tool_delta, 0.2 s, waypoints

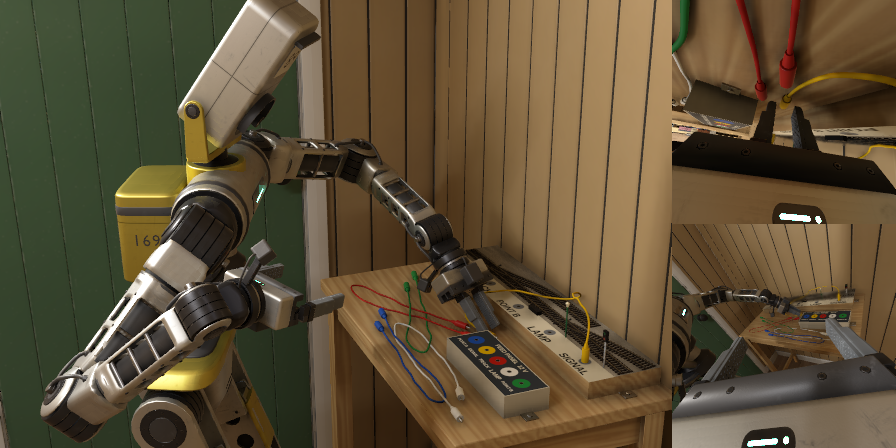R -62 593 1317, 61 18 77, 76 14 -64, 110. L 267 847 1680, 44 72 -54, 77 0 64, 23. Base. Camera 872, -1 35 94, 100 3 0

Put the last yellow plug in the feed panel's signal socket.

R500500500 L507500507 B500500500
